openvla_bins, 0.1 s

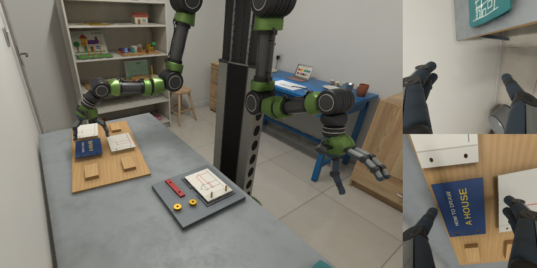R -514 6 1134, -3 89 46, 93 -15 34, 122, tips 0 -70 145, 12 69 146, -12 69 146. L 434 133 664, 30 87 -40, -25 47 85, 120, tips 0 69 146, 12 -68 147, -12 -68 147. Base. Camera 611, 2 -89 -46

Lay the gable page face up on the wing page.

129 128 127 128 128 128 245 128 128 128 128 128 128 128 128 128 129 129 128 128 128 128 243 128 128 128 128 128 128 128 128 128 127 123 128
